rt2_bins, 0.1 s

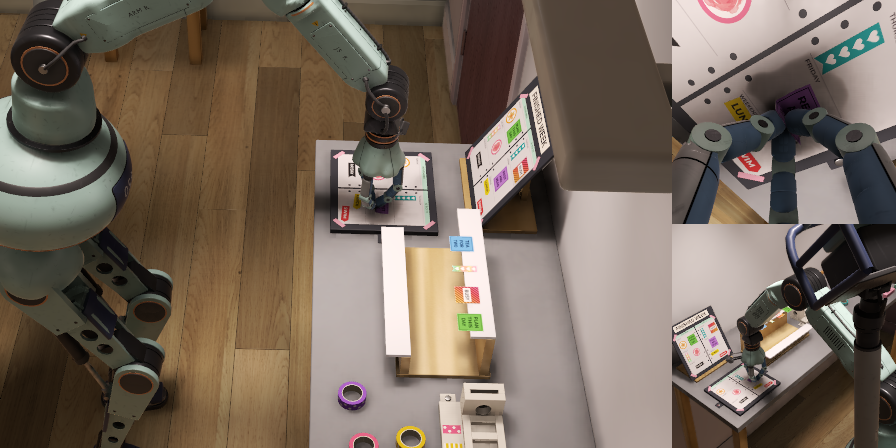R 536 -40 31, -3 0 -100, 51 -86 -2, 0, tips 0 -7 146, 8 5 147, -7 4 146. Base. Camera 421 -1556 1467, 2 71 -70, 100 0 4

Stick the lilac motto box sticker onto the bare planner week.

0 128 127 127 127 134 135 255 128 128 128 128 128 128 128 128 128 128 128 128
